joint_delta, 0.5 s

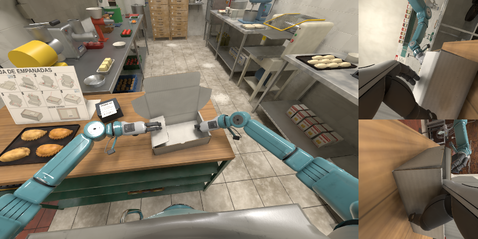R joints 31 40 -40 93 77 -46 -93, 513 -166 21, 62 11 -78, -16 99 2, 4, tips 16 37 124, 21 56 124, 5 56 125. L joints 25 38 -34 97 103 -46 -95, 471 96 85, 47 -49 -73, 13 86 -49, 77, tips 15 -1 125, 21 -94 125, 4 -92 126. Torso joints 385. Base. Camera 120 -7 558, 65 -6 -76, -9 -100 0

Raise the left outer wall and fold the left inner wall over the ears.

R488498500495500518479496t503528487i499485493m499492496 L513507461541408542594461t500481500i501521500m500523500
